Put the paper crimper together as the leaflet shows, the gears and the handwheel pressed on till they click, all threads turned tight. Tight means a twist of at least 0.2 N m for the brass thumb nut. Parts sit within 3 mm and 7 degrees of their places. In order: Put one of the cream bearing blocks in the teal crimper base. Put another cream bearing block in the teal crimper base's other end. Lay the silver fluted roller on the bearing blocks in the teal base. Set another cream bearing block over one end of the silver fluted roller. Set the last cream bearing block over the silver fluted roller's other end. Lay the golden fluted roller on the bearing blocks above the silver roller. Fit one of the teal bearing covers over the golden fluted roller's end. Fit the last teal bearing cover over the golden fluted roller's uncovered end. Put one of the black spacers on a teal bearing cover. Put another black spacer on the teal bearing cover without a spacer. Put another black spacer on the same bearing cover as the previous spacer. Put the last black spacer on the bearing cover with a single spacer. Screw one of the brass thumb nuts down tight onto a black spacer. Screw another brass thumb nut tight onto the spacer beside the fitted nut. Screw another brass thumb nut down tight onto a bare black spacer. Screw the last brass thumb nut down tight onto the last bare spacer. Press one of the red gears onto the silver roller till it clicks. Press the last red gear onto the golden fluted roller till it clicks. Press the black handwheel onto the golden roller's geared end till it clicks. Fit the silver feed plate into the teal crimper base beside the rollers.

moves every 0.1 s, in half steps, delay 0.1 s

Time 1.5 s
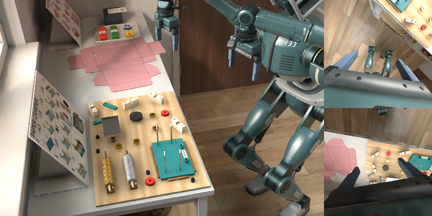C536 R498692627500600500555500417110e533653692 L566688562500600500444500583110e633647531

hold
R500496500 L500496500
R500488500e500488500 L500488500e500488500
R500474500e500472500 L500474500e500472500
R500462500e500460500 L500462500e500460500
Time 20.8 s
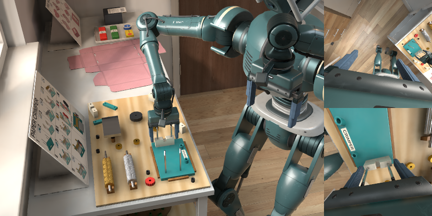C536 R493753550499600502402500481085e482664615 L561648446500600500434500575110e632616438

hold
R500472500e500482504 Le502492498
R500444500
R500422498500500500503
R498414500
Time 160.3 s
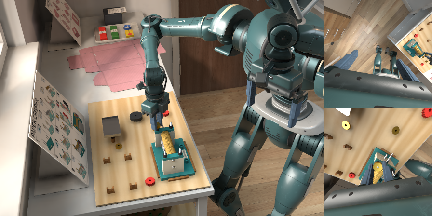C536 R487736548500600500566500575024e485669622 L561648446500600500434500575110e632615437

R500500500500590500500
R500500500500546500500
hold
hold
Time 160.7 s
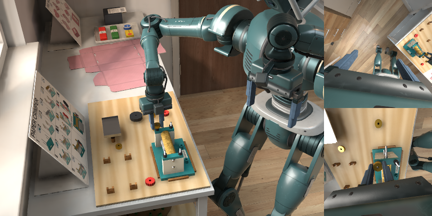C536 R487736548500600500594500533024e485669622 L561648446500600500434500575110e632615437

R500500500500498500510
R500500500500500500508
hold
hold
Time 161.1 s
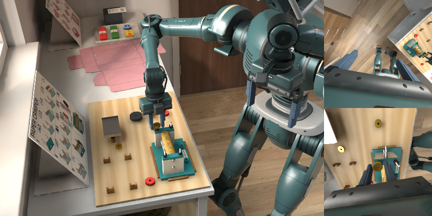C536 R487736548500600500594500533032e485669622 L561648446500600500434500575110e632615437

R500500500498492500500
R500500500500456500500
R500500500500416500500
R502500500500396500500
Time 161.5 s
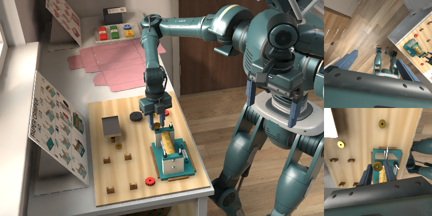C536 R487736548500600500590500544032e485669622 L561648446500600500434500575110e632615437

R502500502500394500500
R500500502500392500500
R500500500500392500500e498492498
R500500500500392500500
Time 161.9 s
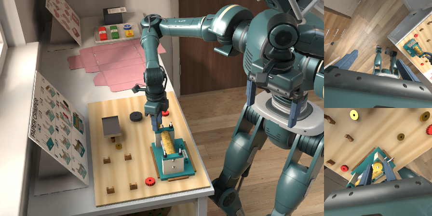C536 R487736548501600500523500597032e485669622 L561648446500600500434500575110e632615437

R500500500500394500500
R500500502500394500500
R498500502500394500500
R498500502500392500500
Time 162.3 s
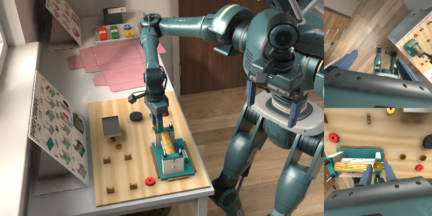C536 R487736548501600501449500586032e485668622 L561648446500600500434500575110e632615437

R498500500500392500500e498492498
R500500500500392500500
R500500500500392500500
R500500500500390500500
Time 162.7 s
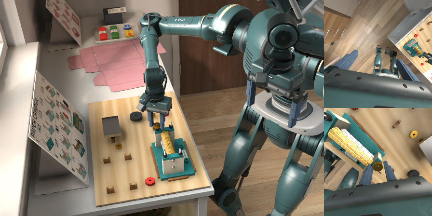C536 R487736548500600501403500524032e485667621 L561648446500600500434500575110e632615437

R498500500500400500500
R498500500500436500500
R500500500500476500500
hold
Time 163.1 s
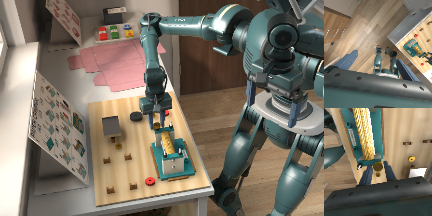C536 R487736548500600501406500467032e485667621 L561648446500600500434500575110e632615437

hold
R500500500500502500481
hold
hold
hold
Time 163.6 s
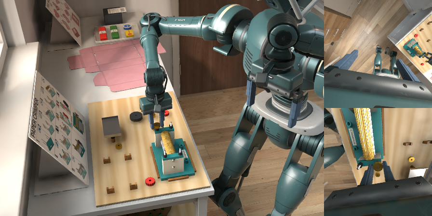C536 R487736548499600501406500467025e485667621 L561648446500600500434500575110e632615437

R500500500500506500500
R500500500500540500500
R502500500500578500500
R502500500500596500500e498494502
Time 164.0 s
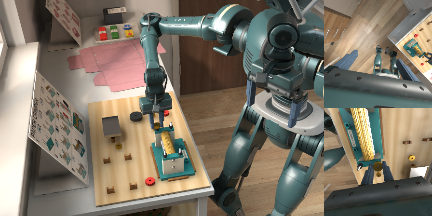C536 R487736548499600501404500471024e485667621 L561648446500600500434500575110e632615437

R502500500498600500500
R502500500498600500500
R502500500500602500500
R502500500500600500500
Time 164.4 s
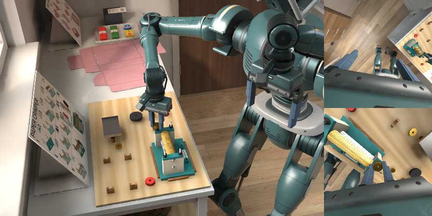C536 R487736548500600501412500548024e485667622 L561648446500600500434500575110e632615437

R502500500500600500500
R502500500500600498500
R502500500500600500500
R500500498500600500500
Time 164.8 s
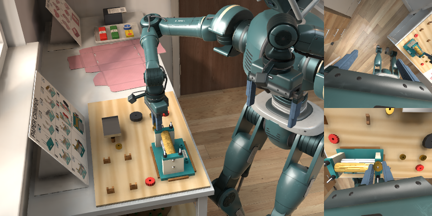C536 R487736548501600501467500594024e485668622 L561648446500600500434500575110e632615437

R500500498500602500500e500500500
R500500498500600500500
R500500498500594500500
R500500500500562500500
